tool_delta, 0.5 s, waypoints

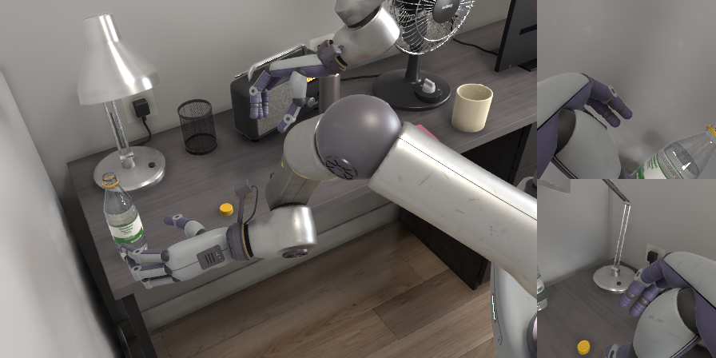R -33 547 834, -41 84 -35, -79 -13 60, 44, tips 16 21 137, 25 82 138, 5 82 138, -15 82 134. L -245 630 610, -78 23 58, 60 1 80, 79, tips 16 -4 137, 27 -99 138, 5 -99 138, -16 -99 134. Camera 745, -4 64 77, 100 7 0

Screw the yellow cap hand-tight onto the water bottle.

R518527606524487440500t501500499i500500500m500499500r500500500 L492500522495519500499t501500500i500500500m500500500r500500500
